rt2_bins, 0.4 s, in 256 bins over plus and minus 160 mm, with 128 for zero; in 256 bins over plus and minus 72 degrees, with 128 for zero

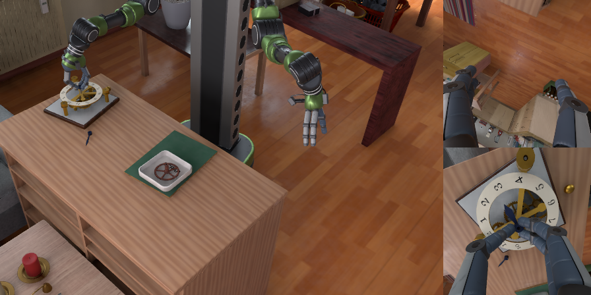R 541 -285 905, -4 1 -100, -90 43 4, 4, tips 0 -11 144, 12 10 145, -12 10 146. L 531 686 1057, 33 34 -88, -94 6 -33, 126, tips 0 75 145, 12 -74 147, -12 -74 147. Base. Camera 1761 930 2073, -67 -32 -67, -46 89 4

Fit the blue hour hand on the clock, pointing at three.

0 128 128 125 128 128 128 255 128 128 128 128 128 128 128 128 128 128 128 128 128 128 128 0 128 128 128 128 128 128 128 128 128 128 128 128
